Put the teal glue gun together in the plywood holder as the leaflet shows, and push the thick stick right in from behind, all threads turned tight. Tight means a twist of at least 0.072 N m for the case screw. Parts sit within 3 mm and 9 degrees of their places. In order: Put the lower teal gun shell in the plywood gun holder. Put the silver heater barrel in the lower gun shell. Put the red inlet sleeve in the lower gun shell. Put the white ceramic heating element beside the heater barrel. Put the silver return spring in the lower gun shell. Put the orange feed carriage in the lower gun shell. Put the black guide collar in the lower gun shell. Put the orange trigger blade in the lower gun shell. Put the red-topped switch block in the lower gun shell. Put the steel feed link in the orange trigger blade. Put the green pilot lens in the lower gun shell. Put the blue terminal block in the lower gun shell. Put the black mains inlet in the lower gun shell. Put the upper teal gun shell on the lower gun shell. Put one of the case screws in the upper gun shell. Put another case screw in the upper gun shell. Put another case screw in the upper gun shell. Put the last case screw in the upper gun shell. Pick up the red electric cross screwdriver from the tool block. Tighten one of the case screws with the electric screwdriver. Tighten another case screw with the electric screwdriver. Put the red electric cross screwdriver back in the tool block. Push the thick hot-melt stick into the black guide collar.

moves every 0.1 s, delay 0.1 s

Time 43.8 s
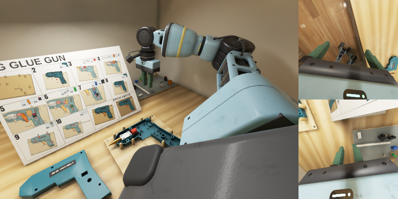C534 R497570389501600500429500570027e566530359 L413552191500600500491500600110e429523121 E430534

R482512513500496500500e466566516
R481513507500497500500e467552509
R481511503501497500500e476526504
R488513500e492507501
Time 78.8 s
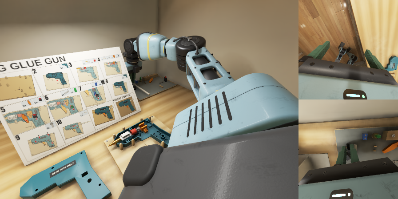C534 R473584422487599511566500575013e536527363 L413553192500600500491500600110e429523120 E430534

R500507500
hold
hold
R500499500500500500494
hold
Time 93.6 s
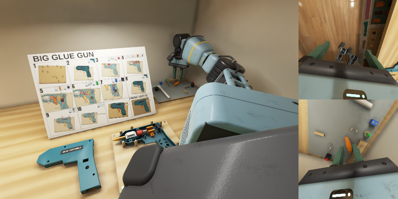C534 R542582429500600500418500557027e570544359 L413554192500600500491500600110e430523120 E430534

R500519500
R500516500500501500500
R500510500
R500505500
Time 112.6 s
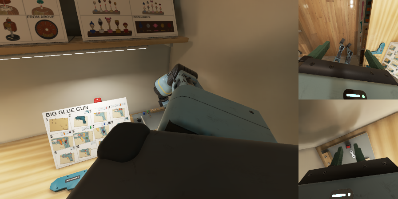C534 R536650433534594506519500402034e530553369 L383560202500600501492499600110e408540137 E430534

hold
hold
hold
hold
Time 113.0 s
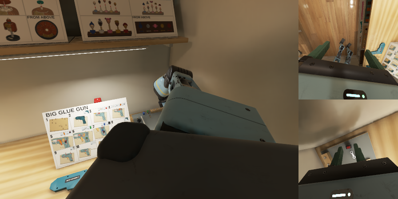C534 R536651434534594507519500402034e530553369 L383560202500600501491499600110e408540138 E430534

hold
R501501500
R503501500 B500500501
R504500499 B501500503
R505500499500501500500 B501500504
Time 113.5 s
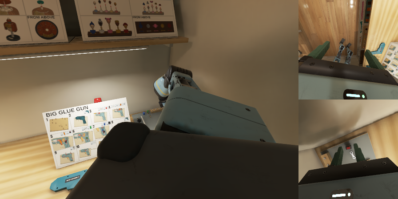C534 R537651433534594507519500402034e530553369 L383560202500600501491499600110e408540138 E430534

R506500499 B501501504
R508500499500501500500 B500501504
R509499499500501500500 B500500505
R510499499500501500500 B501500507
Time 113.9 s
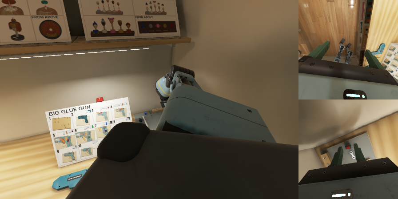C533 R540651433534594506517500402034e532553369 L383560202500600501492499600110e408540138 E430534

R512500499500502500500 B501500508
R512501498 B501500508
R513500497500502500500 B501501508
R515500497500502500500 B501501509
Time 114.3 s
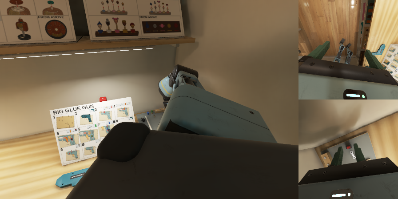C534 R546651432534594505515500401034e536552369 L383560202500600501492499600110e408540137 E430534

R515500497500502500500 B501500510
R516500497500502500500 B502500510
R516500498500502500500 B502501510
R516500497500502500500 B501501511
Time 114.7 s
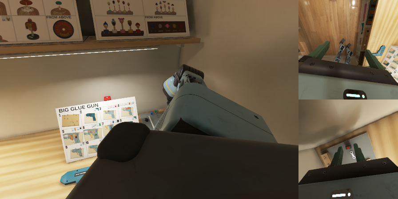C534 R553651431534594504512500401034e541552368 L383560202500600501492499600110e408540137 E430534

R517500496500502500500 B501500511
R518500495500502500500 B502500511
R518501496500502500500 B502501511
R516500496500502500500 B501501512
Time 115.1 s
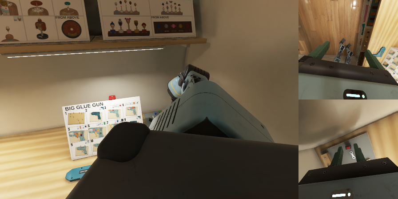C534 R560651430534594503509500400034e545552367 L383560202500600501491499600110e408540137 E430534

R517499495500502499500 B501501512
R518499496500502500500 B502500511
R518500495500503500500 B502500511
R517501496 B501500511
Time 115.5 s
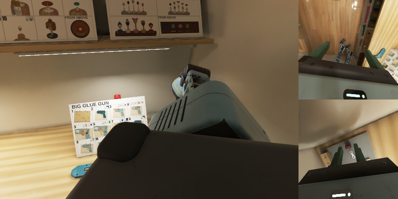C534 R568651428534594502505500400034e546550367 L383560202500600501491499600110e408540138 E430533

R516500496500502500500 B501501511
R517499495500502500500 B501501511
R515499495500502500500 B501501510
R514500495500502500500 B501500509
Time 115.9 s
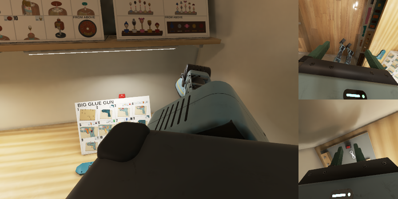C533 R576651426534594501502500400034e547550367 L383560202500600501491499600110e408540138 E430534

R514501496500502500500 B502500509
R513500496500502500500 B502500509
R512500496 B501501508
R510499496500501500500 B501501507
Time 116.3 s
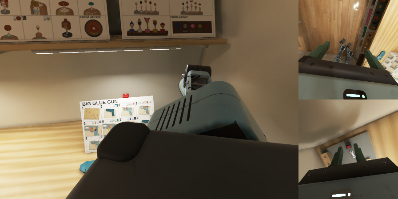C534 R581651424534594500499500400034e548550367 L383560202500600501492499600110e408540137 E430534

R510500496 B501500506
R508500497500501500500 B500500506
R508501498 B500500505
R506500498500501500500 B501500504
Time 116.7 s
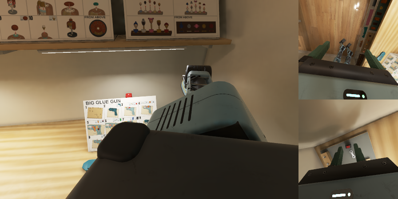C534 R585651423534594500498500400034e548550366 L383560202500600501492499600110e408540137 E430534

R505499498 B501500503
R503500499 B500500502
hold
B500500501
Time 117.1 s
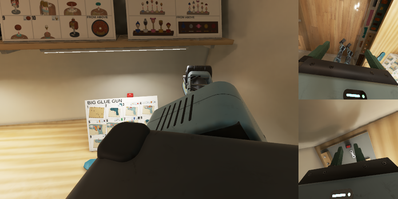C534 R587651422534594499497500400034e549550366 L383560202500600501492499600110e408540138 E430534

hold
R500499500
hold
R500500500
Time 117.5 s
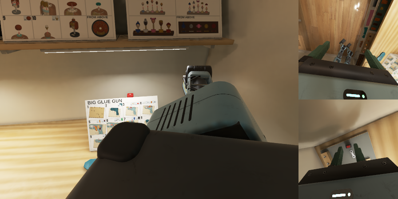C534 R587651422534594499497500400034e549550366 L383560202500600501492499600110e408540138 E430534

hold
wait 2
R500507500500501500493
R501514500500503501500
R502516500
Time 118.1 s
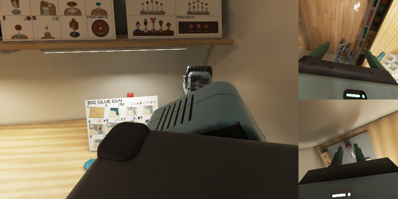C534 R587653422534594499496500400027e551554366 L383560202500600501492499600110e408540138 E430534

R501513501
R500507501
hold
hold
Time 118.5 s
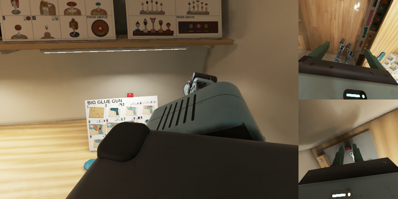C534 R587657422533594498495500400027e554558364 L383560202500600501492499600110e408540138 E430534

R500500500500500500488
hold
hold
hold
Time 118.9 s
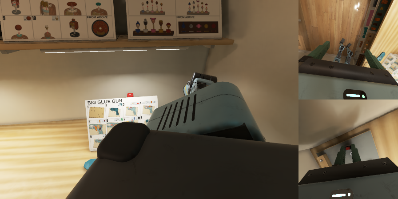C534 R587657422533594498494500400019e554558364 L383560202500600501492499600110e408540138 E430534

R500500500500500500495
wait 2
R500490500
R498479499
R492470498500497500500
R485465496499495500500
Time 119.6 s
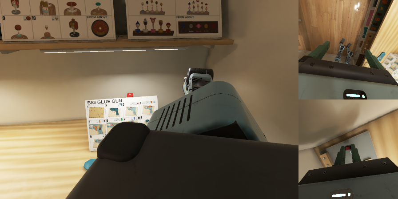C534 R586650422533594499496501400019e547548367 L383560202500600500492500600110e408540138 E430534

R473464491499491500500e483448499 Le500499500
R462466486499487500500e489444493
R454466484500484500500e489444488
R449465483499482500500e490447484
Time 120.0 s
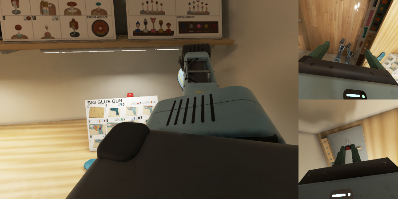C534 R571634417533594506515501401019e540524364 L383560202500600501491499600110e408540138 E430534

R447464482499482500500e488452482
R447464483500482501500e481455480
R447465483499481500500e476460479
R446465483499480500500e477462477
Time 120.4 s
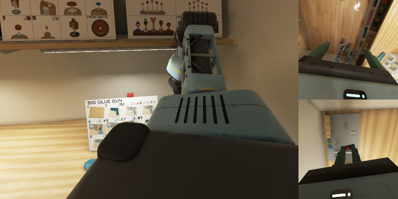C534 R549617408531594515542501409019e532504355 L383560202500600500491500600110e408540137 E430534

R446466481499479500500e483465475
R499500498500500500500
hold
hold
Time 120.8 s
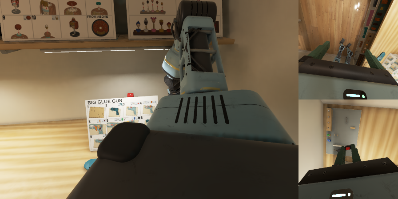C534 R547617406530594514544500410019e531502354 L383560202500600501492499600110e408539137 E430534

hold
hold
R501505492
R502511483
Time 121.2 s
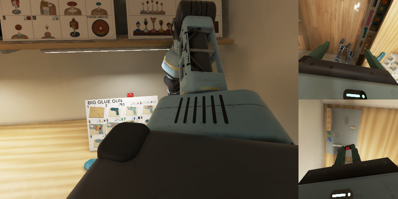C534 R547617405531594514544500410019e531502354 L383560202500600501492499600110e408540138 E430534

R503514477
R503516473499499500500
R500517469499495501500
R496516469500489501500
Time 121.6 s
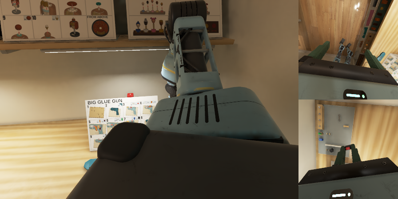C534 R548624394530594515547499412019e523503355 L383560202500600500492500600110e408540137 E430534

R488508478500479500500
R480501487500471500500
R477497492499469501500
R478496494499471501500e471503491
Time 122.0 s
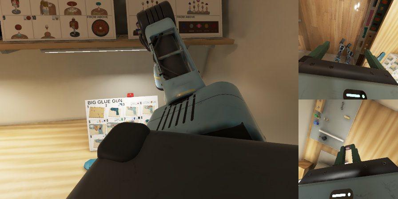C534 R541626387522594525577499436019e502506352 L383560202500600500491500600110e408540138 E430534

R479495496500471500500e491493492
R477495497501469500500e508486494
R475494496500467501500e516484495
R473494494500464501500e516485495
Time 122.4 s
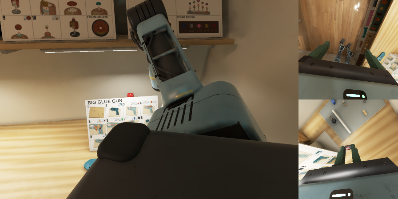C534 R530624384507594532598500478019e501501349 L383560202500600501492499600110e408540137 E430534

R470493493500460500500e518487495
R469494492500458500500e518486495
R469493491499457501500e531486496
R471494489499457501500e544487498
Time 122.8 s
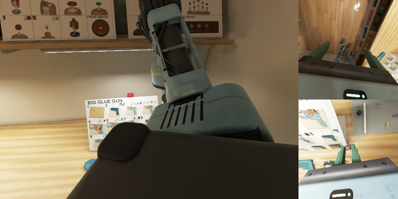C534 R517620381487594530592500540019e511495347 L384560202500600500491500600110e408540137 E430534

R474495486500457501500e546490499
R480496487500464500500e540495499
R488498490500476500500e530499500
R493500493500485500500e522501500
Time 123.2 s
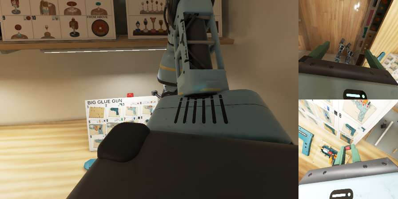C534 R508619375473594519559500581019e527493347 L383560202500600501492499600110e408540137 E430534

R495500493500488500500e519502500
R495500492499487500500e526503500
R495498493500487501500e526503500
R495499493500486500500e502500500
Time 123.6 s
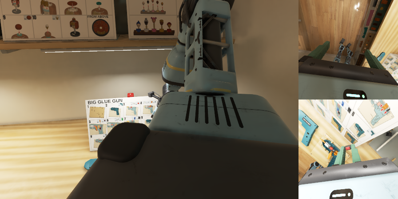C534 R506618372469594514542500591019e538494347 L383560202500600501492499600110e408539137 E430534

R494500486500477500500e477497500
R492501478500465500500e467496500
R494501472499459500500e474498500
R498501469499458500500e480500500
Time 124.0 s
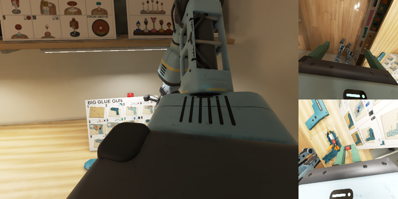C534 R504619364467594499495500600019e528492346 L383560202500600501492499600110e409539137 E430534

R501502467499458501500e483501500 L501500500
R502503467500457501500e484502501
R504508468500457500500e485505504
R505513471500458500500e486510508
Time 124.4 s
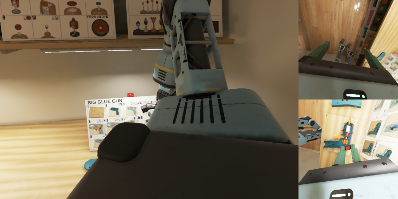C534 R504621350475594479435500576019e521493347 L383560202500600501492499600110e408539137 E430534

R508522474500459500500
R509529476500459500500
R510535480500460500500
R511539484500463501500
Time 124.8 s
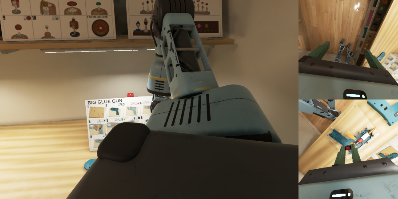C534 R508633339493594468402500522019e514505355 L383560202500600501491499600110e408540137 E430534

R509538487500471501500
R507534491500479500500
R504526495500488500500
R502519498501495500500
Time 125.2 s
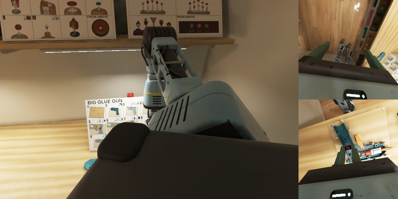C534 R511648335504594467401500488019e507520361 L383560202500600501491500600110e408540137 E430534

R501510500
R500503500500500500500
hold
R500500500
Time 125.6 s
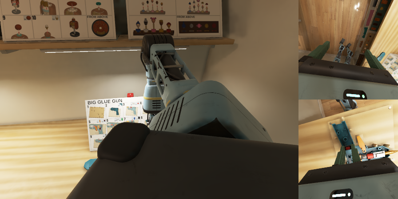C534 R511651335504594467401500486019e507523362 L383560202500600501492499600110e408540137 E430534

hold
R501502499
R501504498
R501504498
R500505499
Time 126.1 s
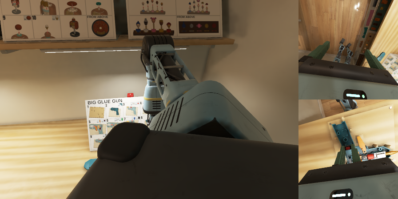C534 R512652334504594467401500486019e507524363 L383560202500600501491499600110e408540137 E430534

R500506499
R500505500
R500504500
R500504500
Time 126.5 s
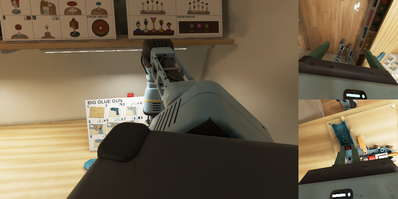C534 R512654334504594467401500486019e507527364 L383560202500600501492499600110e408540137 E430534

R500505500
R500504500
R500503500501500500500
hold
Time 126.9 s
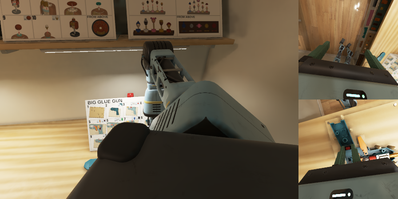C534 R512656334504594467401500486019e508528364 L383560202500600501492499600110e408540137 E430534

R500500500500500500500
hold
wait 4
R500500500500500500510
R500500500500500500503
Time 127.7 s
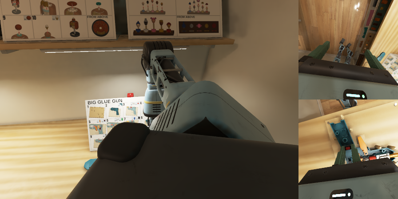C534 R512656334504595468401500486019e508528364 L383560202500600501492499600110e408540137 E430534

R500496500
R500488500
R501481501
R504478503500498500500
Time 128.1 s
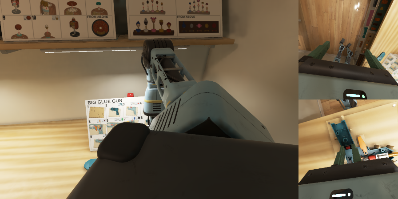C534 R512652334504595468401500486022e508523362 L383560202500600501492499600110e408540137 E430534

R512480511501495500503
R522483521502490500500
R532483530502485501500
R539481537502482501500
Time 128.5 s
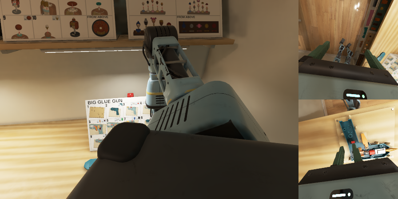C534 R519644341507595471403500475025e512514359 L383560202500600501492499600110e408540137 E430534

R541482543503479501500
R539485547503477501500
R535491551503476502500
R531497554503476502500
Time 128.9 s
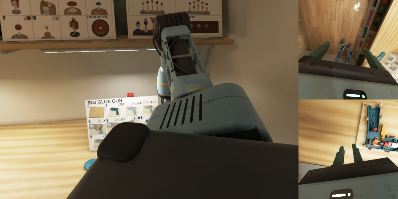C534 R536636361514597478416499445025e521508358 L383560202500600501491499600110e408540138 E430534

R528501556503475502500
R525504557503473503500
R524506554503471504500e526517507
R525508551503469504500
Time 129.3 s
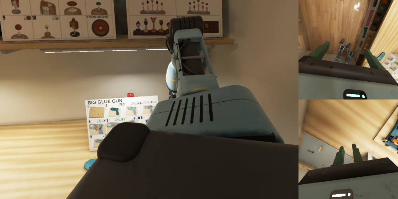C534 R548637385516598488445499417025e533514361 L383560202500600501492499600110e408540137 E430534

R526509546503467505500
R526509540502464506500
R526511534501462507500
R525512528500461507500
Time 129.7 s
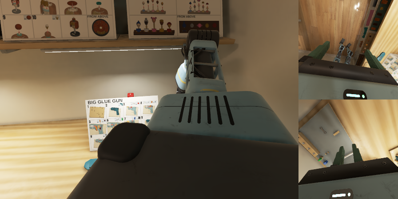C534 R560640405511599499494499400025e550524362 L384560202500600501492499600110e408539137 E430534

R524512524500462506500
R523510522499465506500
R520510518498469505500
R516511514498475504500
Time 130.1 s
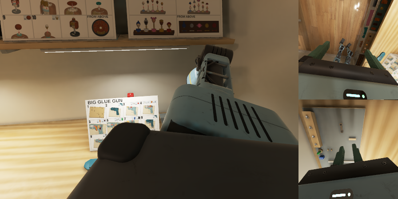C534 R570645415502600501547500412025e559537362 L384560202500600501492499600110e408539137 E430534

R511513509499483502500
R505514505500491501500
R502511502
R501505501500499500500
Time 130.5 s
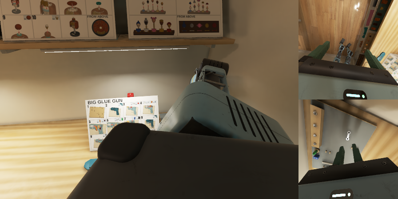C534 R574651419499600499565500424025e558546363 L384560202500600501492499600110e408539137 E430534

hold
hold
hold
R502505500501501500493
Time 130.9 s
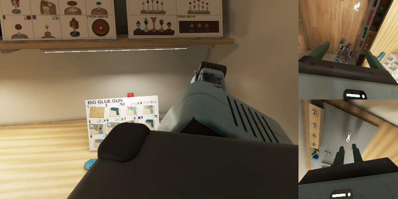C534 R574652419499600499566500425025e558547363 L384560202500600501491499600110e408539137 E430534

R503511501502501500500
R503517501
R502519501
R500516500
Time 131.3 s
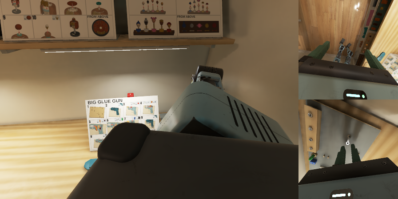C534 R575658419499600501565501424018e556553364 L384560202500600501492499600110e408539137 E430534

R500511500
R501505500
hold
R500500500
